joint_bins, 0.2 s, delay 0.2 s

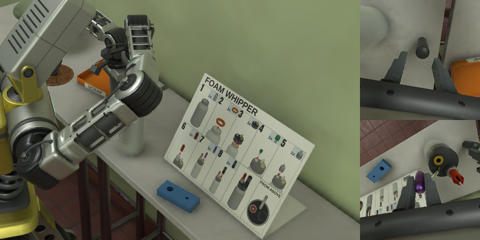R joints 129 8 -97 89 129 -89 71, 354 39 264, 0 0 -100, -15 99 0, 17. L joints 124 59 -118 127 105 -82 74, 342 224 119, 0 0 -100, -20 98 0, 46. Torso joints 425. Base. Camera -15 -1306 1262, 28 74 -62, 95 -31 5

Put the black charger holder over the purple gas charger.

127 123 130 124 128 128 125 22 128 128 128 128 128 128 128 107 128 128 128 128
